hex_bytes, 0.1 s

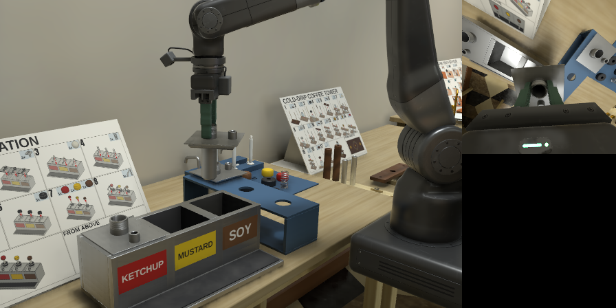R -44 237 1005, 0 100 1, 18 -1 98, 32. Base. Camera 503, 0 28 96, 100 -1 0

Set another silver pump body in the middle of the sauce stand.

83E6DE8268018019DDFFC800800800
